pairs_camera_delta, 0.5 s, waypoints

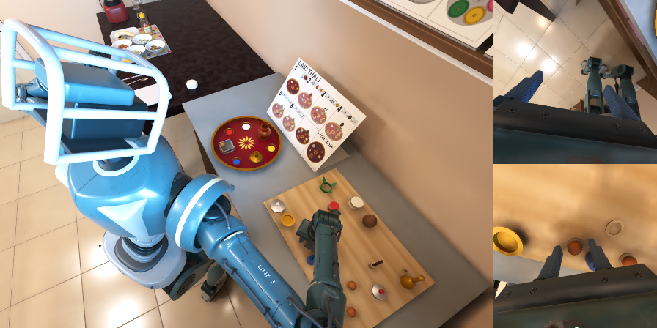R 217 277 798, 1 56 83, 83 45 -32, 48. L -455 -201 887, 1 57 82, 85 43 -31, 110. Base. Camera 848, -1 -57 -82

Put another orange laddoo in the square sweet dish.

R: position x=+0 y=+0 z=+0 rotation rx=+0.0 ry=+0.3 rz=+0.4 grip=-25 | L: rotation rx=+0.2 ry=+0.0 rz=+0.0 | base forward=-1 left=+0 turn_left=+0.0
